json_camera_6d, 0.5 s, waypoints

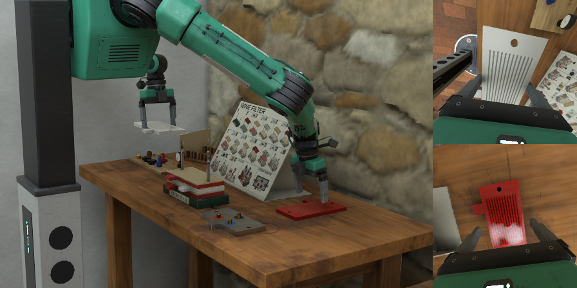R 293 153 2023, 14 94 30, 52 19 -83, 110. L -199 -68 2274, 6 100 5, 85 -8 52, 99. Base. Camera 1457, 0 -98 -21
{"right": {"position": [0.293, 0.153, 2.023], "rotation": [0.841, -0.271, 0.468, 0.523, 0.187, -0.832], "gripper": 0.110}, "left": {"position": [-0.199, -0.068, 2.274], "rotation": [-0.522, -0.014, 0.853, 0.851, -0.083, 0.519], "gripper": 0.099}, "base": [0.000, 0.000, 0.000]}

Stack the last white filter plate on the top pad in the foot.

{"right": {"position": [0.293, 0.154, 2.022], "rotation": [0.841, -0.271, 0.468, 0.523, 0.188, -0.831], "gripper": 0.110}, "left": {"position": [-0.069, -0.039, 2.127], "rotation": [-0.534, -0.013, 0.845, 0.845, -0.010, 0.534], "gripper": 0.090}, "base": [0.000, 0.000, 0.000]}
